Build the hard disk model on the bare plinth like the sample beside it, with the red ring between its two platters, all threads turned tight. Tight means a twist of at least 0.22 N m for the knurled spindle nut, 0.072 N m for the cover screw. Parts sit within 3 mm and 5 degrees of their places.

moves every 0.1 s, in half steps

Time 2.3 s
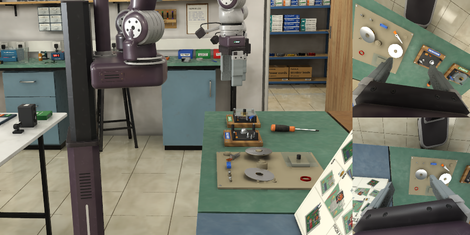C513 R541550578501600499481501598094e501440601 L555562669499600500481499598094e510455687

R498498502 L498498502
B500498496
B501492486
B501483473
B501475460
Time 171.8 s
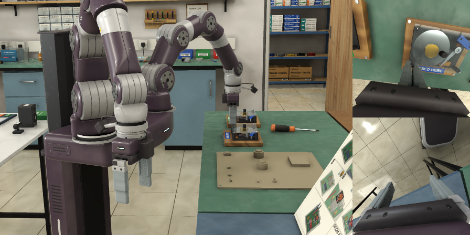C513 R477597491500600499540501592094e457487532 L558619726500600500479500402008e525512689

L497498500501620502500
L497498500500622500500
L500498500500620500500
L500498500501620502500
L500498500501620502500
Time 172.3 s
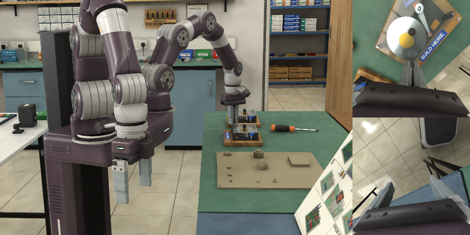C513 R477597491500600499540501592094e457487532 L558619726500600500403500476008e525512689

L500498500500620500500
L500498500500620500500
L500498500501620502500
L500498500501620502500
L500498500500622500500
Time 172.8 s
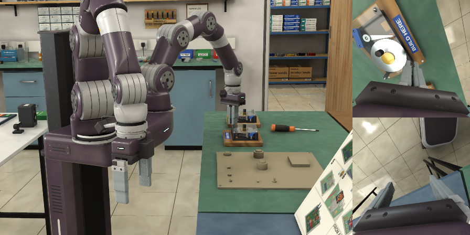C513 R477597491500600499540501592094e457487532 L558619726499600500436500577008e525512689

L500498500500622500500
L500498500500622500500
L500498500502620499500
L500498500502620499500
L500498500501620502500
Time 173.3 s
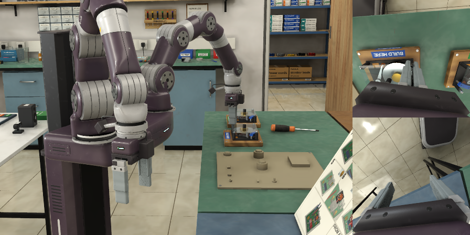C513 R477597491500600499540501592094e457487532 L558619726500600500541500591008e525512690

L500498500501620502500
L499498498502618499500
L499498498502620499500
L499498498500622500500
L499498498500622500500
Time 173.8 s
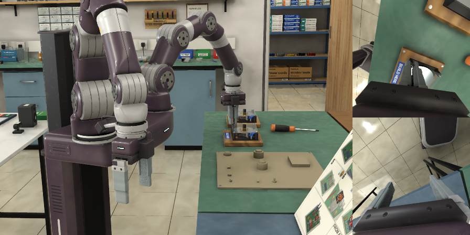C513 R477597491500600499540501592094e457487532 L558619726499600500600501502008e525512689

L499498498500612500500
L499498498500570500500
L499498498500526500500
hold
hold
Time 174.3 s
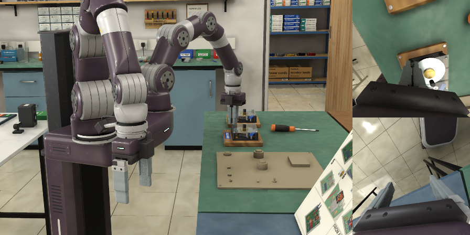C513 R477597491500600499540501592094e457487532 L558619726499600500587500451008e525512689

L499498498500500500510
L499498498500500500507
hold
hold
L498498501500490500500
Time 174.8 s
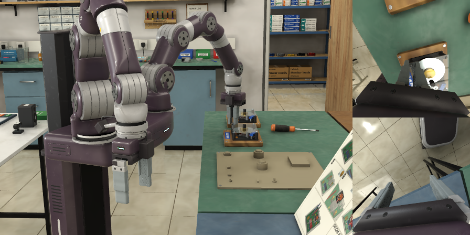C513 R477597491500600499540501592094e457487532 L558619726499600500587500451015e525512689

L498498501500450500500
L499498498502406499500
L499498498502384499500
L499498498500380500500
L499498498499380498500
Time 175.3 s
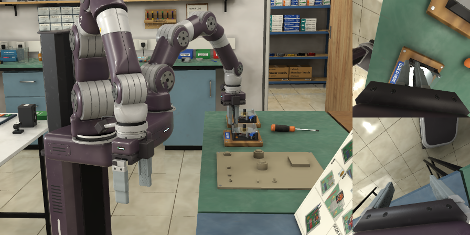C513 R477597491500600499540501592094e457487532 L558619726499600500596501529015e525512689

L500498500499380498500
L497498500500378500500
L497498500500380500500
L499498498500380500500
L499498498500382500500
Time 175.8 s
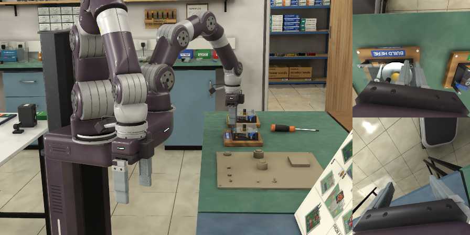C513 R477597491500600499540501592094e457487532 L558619726500600500517500599015e525512689

L500498500500380500500
L500498500499378498500
L499498498499378498500
L497498500500380500500
L497498500500382500500
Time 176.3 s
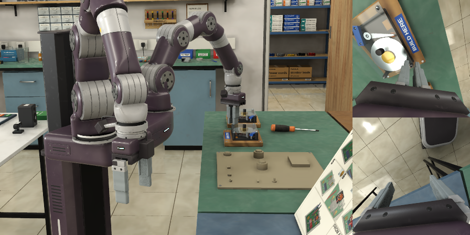C513 R477597491500600499540501592094e457487532 L558619726499600500418499558015e525512689

L499498498500380500500
L499498498499380498500
L500498500500380497500
L499498498502380499500
L499498498500380500500
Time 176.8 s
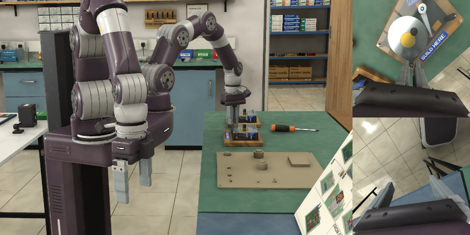C513 R477597491500600499540501592094e457487532 L558619726500600500412500452015e525512689

L499498498499380498500
L498498501499380498500
L498498501500380500500
L499498498500380500500
L499498498500380500500
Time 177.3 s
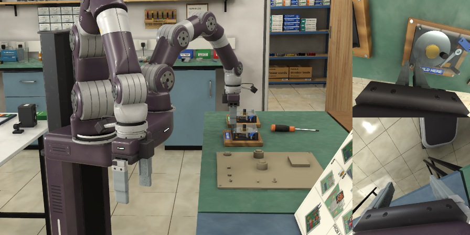C513 R477597491500600499540501592094e457487532 L558619726499600500493500400015e525512689

L499498498500388500485
L499498498502430499500
L499498498502474499500
L499498498500496500500
hold
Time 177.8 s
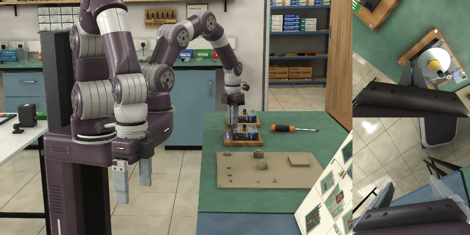C513 R477597491500600499540501592094e457487532 L558619726500600500555500417008e525512689

hold
L499498498500550500500
L499498498500600500500
L499498498500618500500
L499498498500620500500
